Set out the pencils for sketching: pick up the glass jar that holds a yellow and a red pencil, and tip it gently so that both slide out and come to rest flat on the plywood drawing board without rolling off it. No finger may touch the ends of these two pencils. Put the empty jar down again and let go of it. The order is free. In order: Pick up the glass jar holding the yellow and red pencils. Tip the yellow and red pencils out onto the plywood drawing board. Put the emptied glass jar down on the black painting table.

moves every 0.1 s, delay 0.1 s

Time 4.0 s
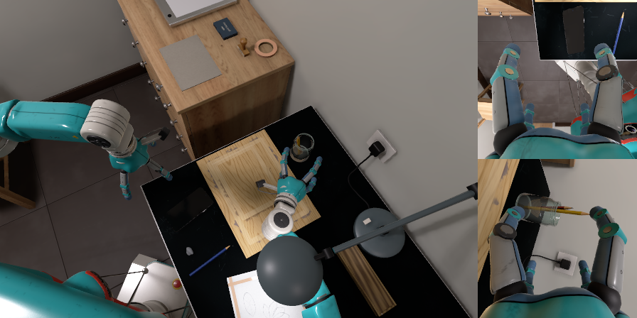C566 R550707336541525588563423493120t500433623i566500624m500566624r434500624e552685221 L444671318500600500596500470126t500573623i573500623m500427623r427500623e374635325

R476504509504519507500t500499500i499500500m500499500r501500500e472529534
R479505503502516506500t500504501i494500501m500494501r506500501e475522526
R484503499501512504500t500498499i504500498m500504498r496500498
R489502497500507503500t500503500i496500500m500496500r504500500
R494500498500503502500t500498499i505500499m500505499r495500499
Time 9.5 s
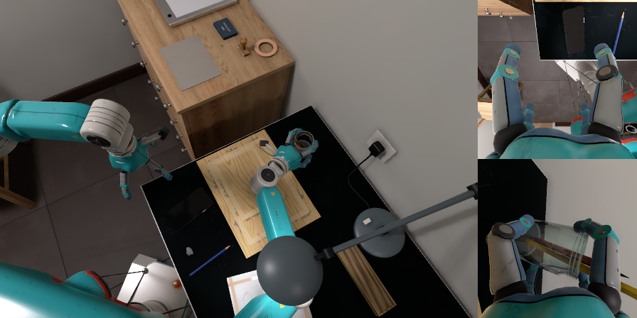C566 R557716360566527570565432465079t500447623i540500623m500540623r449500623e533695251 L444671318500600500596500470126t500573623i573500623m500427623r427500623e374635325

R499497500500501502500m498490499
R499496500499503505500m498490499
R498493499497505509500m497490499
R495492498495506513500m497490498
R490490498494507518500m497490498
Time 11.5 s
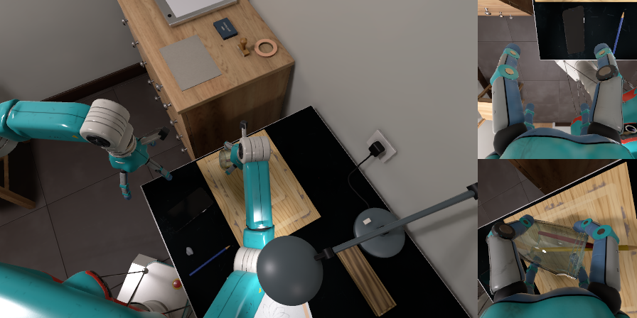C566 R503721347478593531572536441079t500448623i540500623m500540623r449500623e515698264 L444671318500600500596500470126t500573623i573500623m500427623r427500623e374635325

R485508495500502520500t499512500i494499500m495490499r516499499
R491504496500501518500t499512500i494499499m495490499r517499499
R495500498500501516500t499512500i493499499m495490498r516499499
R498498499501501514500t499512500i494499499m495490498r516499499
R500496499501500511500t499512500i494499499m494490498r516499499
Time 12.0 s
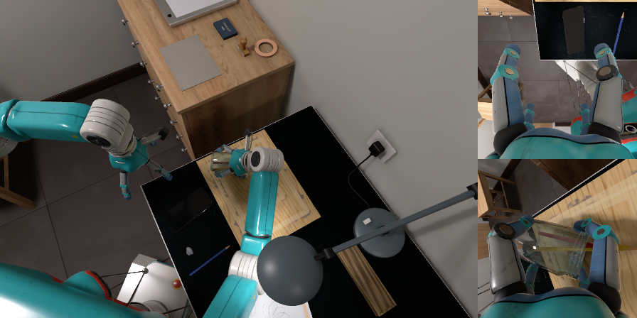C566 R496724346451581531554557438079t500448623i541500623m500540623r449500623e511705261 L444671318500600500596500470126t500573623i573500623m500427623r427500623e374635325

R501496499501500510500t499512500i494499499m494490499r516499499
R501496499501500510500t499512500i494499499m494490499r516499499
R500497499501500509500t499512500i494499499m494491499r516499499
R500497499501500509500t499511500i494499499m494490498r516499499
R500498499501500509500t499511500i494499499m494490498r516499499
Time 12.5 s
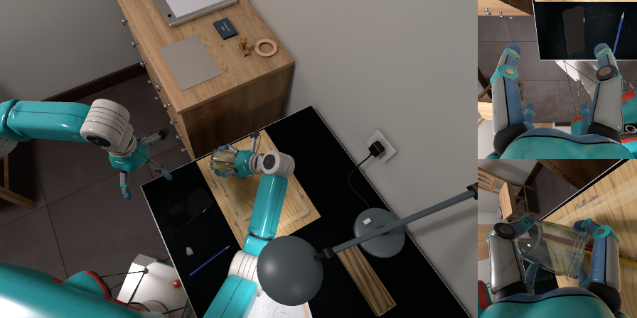C566 R496723346434568533540569439079t500448623i541500623m500540623r449500623e511705261 L444671318500600500596500470126t500573623i573500623m500427623r427500623e374635325

R501497499500500508500t499512500i494499499m494490498r516499499
R500497499500500508500t499512500i494499499m494491499r516499499
R496497500501500508500t499512500i494498499m494491499r516498499
R492498500501500508500t499512500i494498499m494491499r516498499
R488498500501500507500t499511500i494498499m494490498r516498499
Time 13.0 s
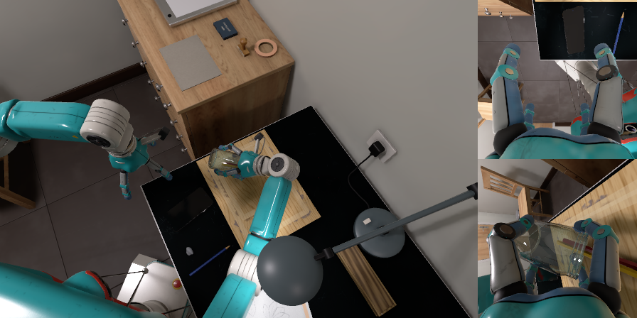C566 R496723346425557533530574440079t500448623i541500623m500540623r449500623e510705261 L444671318500600500596500470126t500573623i573500623m500427623r427500623e374635325

R484498500501500506500t499511500i494498499m494490498r515498499
R483498500500500505500t499511500i494498499m494490499r516498499
R483498500500500504500t499512500i494498499m494491499r516498499
R483498501t499512500i494498499m494491499r516498499
R482498501t499512500i494498499m494491499r516498499
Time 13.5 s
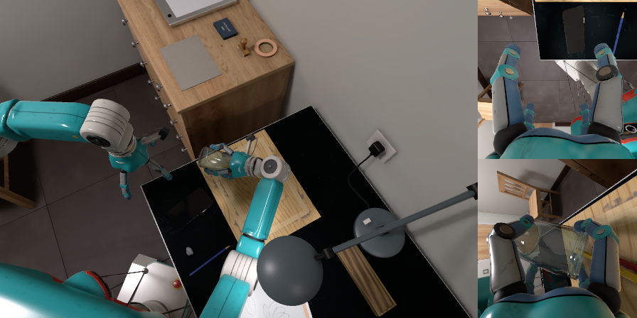C566 R487722346419548534521578441079t500448623i541500623m500540623r449500623e505708261 L444671318500600500596500470126t500573623i573500623m500427623r427500623e374635325

R482498500t499511500i494498499m494491499r515498499
R482498500t499511500i494498499m494491499r515498499
R480498501i494498499m494491498r515498499
R480498501t499511500i494498499m494491499r516498499
R483498500t499511500i494498499m494491499r516498499
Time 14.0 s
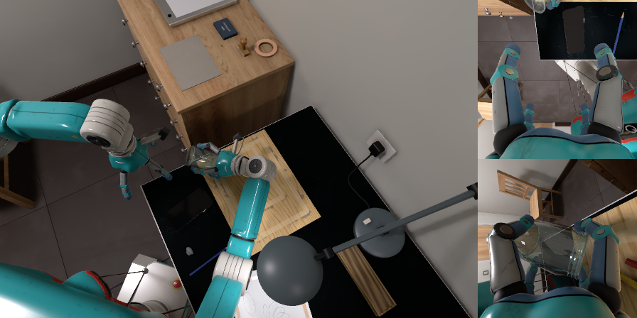C566 R476722347419548534521577441079t500448623i541500623m500540623r449500623e500710260 L444671318500600500596500470126t500573623i573500623m500427623r427500623e374635325

R487498500t499512500i494498499m494491499r516498499
R492498499t499512500i494498499m494491499r515498499
Rt499511500i494498499m494491499r515498499
Rt499511500i494498499m494491499r515498499
Rt499511500i494498499m494491499r515498499
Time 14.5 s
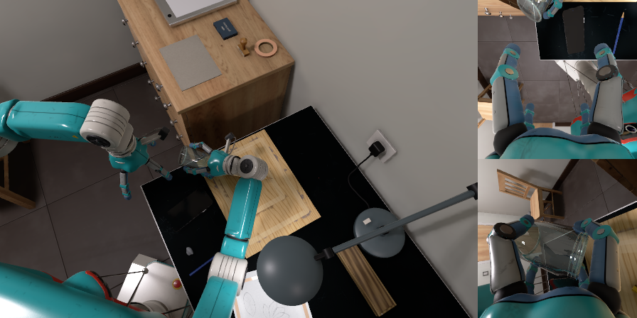C566 R471722347419548534521577441079t500448623i541500623m500540623r449500623e496711260 L444671318500600500596500470126t500573623i573500623m500427623r427500623e374635325

Rt499511500i494498499m494491499r515498499
R500497500500500497500t499511500i494498499m494491499r515498499
R501495500500500494500t499511500i494498499m494491499r515498499
R502492500499500488500t499511500i494498499m494491499r515498499
R503490500499500483500t499511500i494498499m494491499r515498499
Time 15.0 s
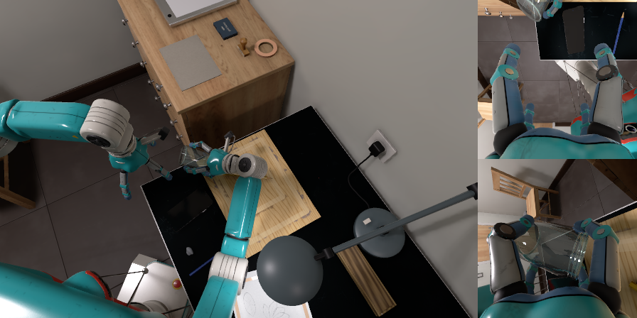C566 R472722348421552534525576441079t500448623i541500623m500540623r449500623e497711261 L444671318500600500596500470126t500573623i573500623m500427623r427500623e374635325

R508489501499500477500t499511500i494498499m494491499r515498499
R514490501498500473500t499511500i494498499m494491499r515498499
R520491503499499471500t499512500i494498499m494491499r515498499
R525491504499498471500t499512500i494498499m494491499r515498499
R530489504500498471500t499511500i494498499m494491499r515498499
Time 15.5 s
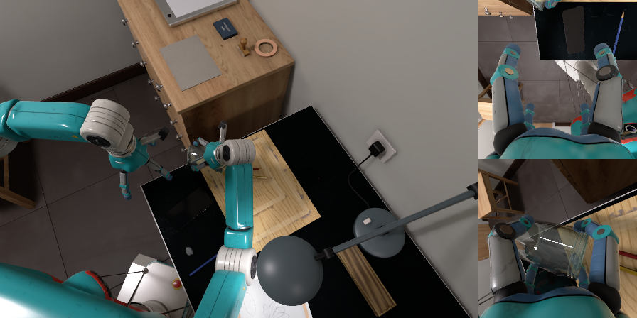C566 R480718349457584531559553439079t500448623i541500623m500540623r449500623e502704265 L444671318500600500596500470126t500573623i573500623m500427623r427500623e374635325

R534487504501497471500t499511500i494498499m494491499r515498499
R538487505502495472500t499511500i494498499m494491499r515498499
R540488506503495474500t499512500i494498499m494491499r515498499e521481504
R542491506503494475500t499512500i494498499m494491499r515498499
R543493505503494475500t499512500i494498499m494491499r515498499
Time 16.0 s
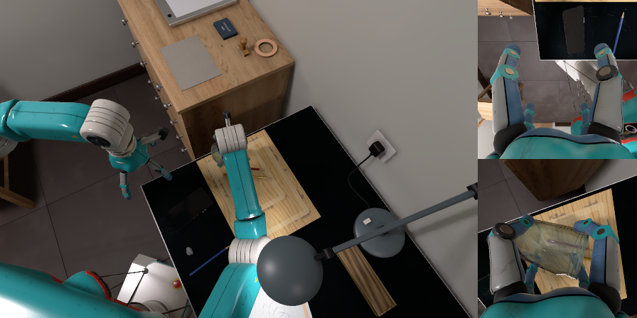C566 R499713352499595533581520445079t500448623i541500623m500540623r449500623e512693270 L444671318500600500596500470126t500573623i573500623m500427623r427500623e374635325

R544494505504493476500t499511500i494498499m494491499r515498499
R545495506504492476500t499511500i495498499m494491499r515498499
R546497506504492477500t499512500i495498499m494491499r516498499
R546499506505492477500t499512500i495497499m494491499r516497499
R545502505505491478500t499512500i494497500m494491499r516497499e520498484
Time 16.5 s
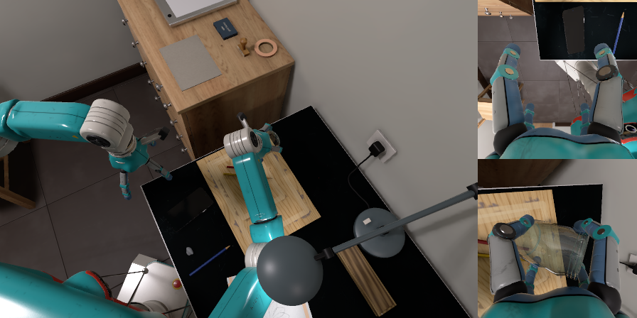C566 R528711356539581543588480458079t500448623i541500623m500540623r449500623e522689267 L444671319500600500596500470126t500573623i573500623m500427623r427500623e374635325

R545504505505490478500t499512500i494497500m494492499r516497499e520498483
R543507505505490478500t499512500i494497500m494492499r516497499
R540512504505490479500t499512500i494497499m494492499r516497499
R532513503505490481500t499512500i494497499m494492499r516497499
R524514501504491484500t499512500i494497499m494492499r516497499
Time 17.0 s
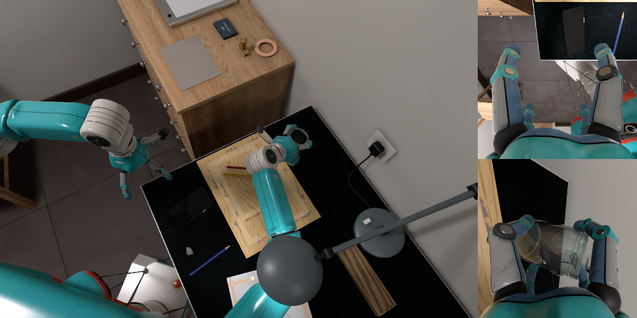C566 R552716360559556558579447470079t500448623i541500623m500540623r449500623e532689258 L444671319500600500596500470126t500573623i573500623m500427623r427500623e374635325

R514513501503494489500t499512500i495497499m494492499r516497499
R506512500502497494500t499512500i495497499m494492499r516497499
R500510499501499497500t499512500i495497499m494492499r516497499
R499506499t499512500i494497499m494492499r516497499
R500502499t499512500i494497499m494492499r516497499
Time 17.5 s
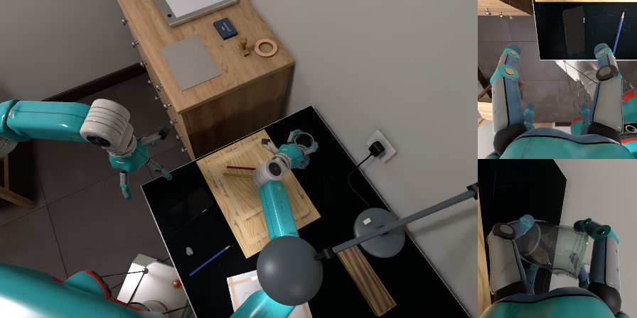C566 R558723361562544565573436474079t500448623i541500623m500540623r449500623e532693254 L444671318500600500596500470126t500573623i573500623m500427623r427500623e374635325

R500501499t499512500i495497499m494492499r516497499
Rt499512500i495497499m494492499r516497499
R499499499t499512500i495497499m494492499r515497499
Rt499512500i494497499m494492499r515497499
Rt499512500i494497499m494492499r515497499
Rt499509500i496498499m497494499r512498499
Rt500503500i499499500m499498500r504499500
Rt500499500i501500500m500501500r499500500
Rt500498500i502500500m500502500r498500500
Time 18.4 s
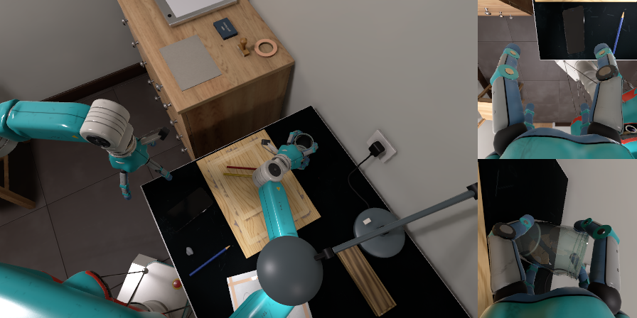C566 R558724361562544565573437474080t500447623i541500623m500540623r448500623e532694254 L444671318500600500596500470126t500573623i573500623m500427623r427500623e374635325

Rt500497500i504500500m500503500r497500500
Rt500496500i505500500m500504500r496500500
Rt500491500i515500500m500516500r491500500
Rt500495500r493500500
Rt500500499r498500500
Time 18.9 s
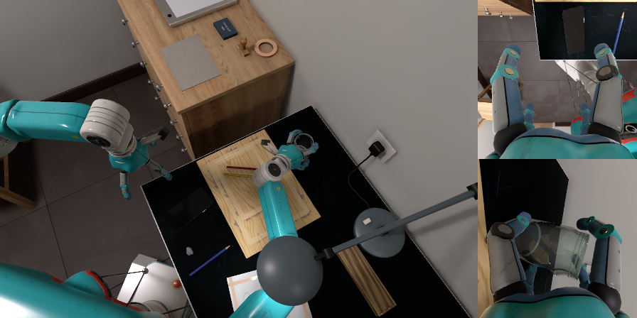C566 R558724361562544565573437474092t500441623i548500623m500547623r443500623e532694254 L444671318500600500596500470126t500573623i573500623m500427623r427500623e374635325

Rt500503500r502500500
Ri502500500r503500500
hold
Rt500497500i504500500m500503500r498500500
R498496497t500492500i508500500m500508500r493500500
R495493494t500497500i504500500m500504500r496500500
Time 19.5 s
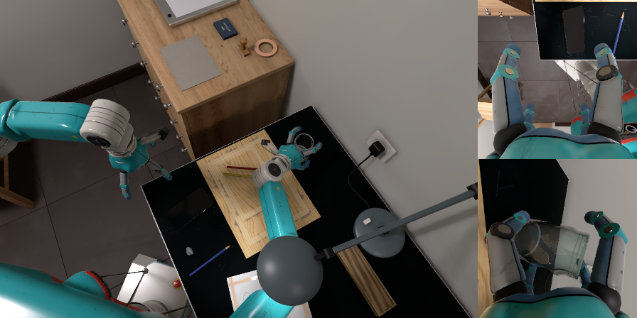C566 R558724361562544565573437474106t500440623i560500623m500559623r440500623e532694254 L444671318500600500596500470126t500573623i573500623m500427623r427500623e374635325

R491489490t500491500i510500500m500510500r490500500e508498492
R487483485t500492500i509500500m500509500r491500500
R482475480m500508500r492500500
R478469475t500497500
R476463474
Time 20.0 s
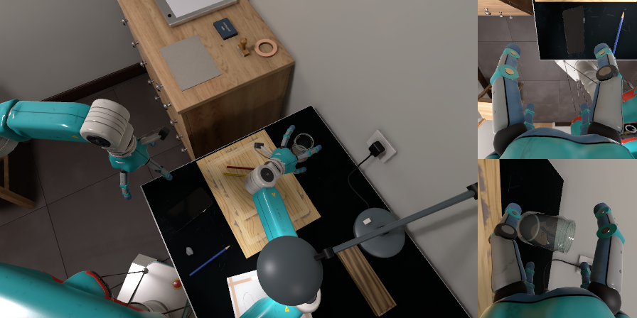C566 R551715353562544565573437474126t500428623i572500623m500573623r427500623e536693249 L444671318500600500596500470126t500573623i573500623m500427623r427500623e374635325

R477460476e511490492
R483460481e510487497
R488464487e507488501
R493473492
R496482496
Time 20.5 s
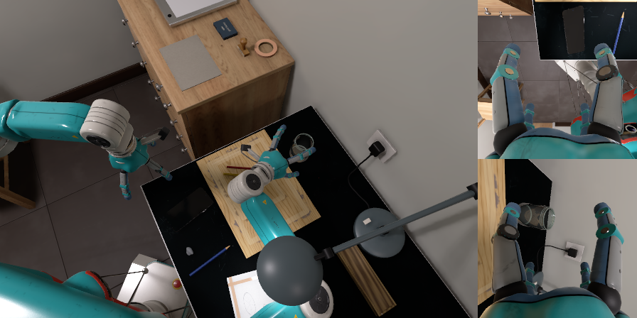C566 R541697343562544565573437474126t500427623i572500623m500573623r427500623e541688245 L444671318500600500596500470126t500573623i573500623m500427623r427500623e374635325

R498491498
hold
hold
hold
hold
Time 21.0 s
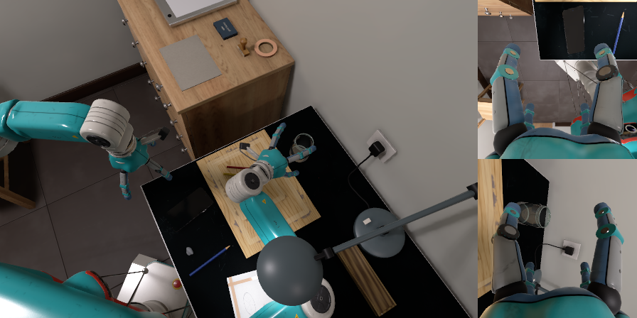C566 R540692342562544565573437474126t500427623i572500623m500573623r427500623e542687246 L444671318500600500596500470126t500573623i573500623m500427623r427500623e374635325

hold
hold
hold
hold
hold
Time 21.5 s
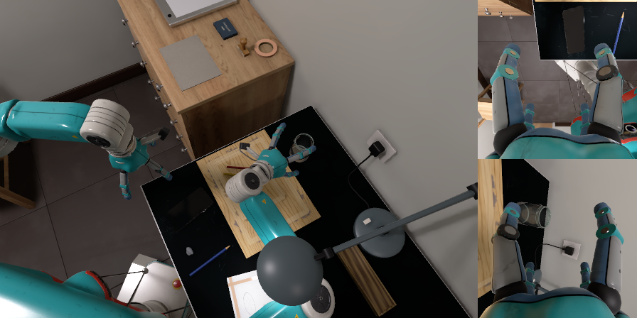C566 R540692342562544565573437474126t500427623i572500623m500573623r427500623e542687246 L444671318500600500596500470126t500573623i573500623m500427623r427500623e374635325

done
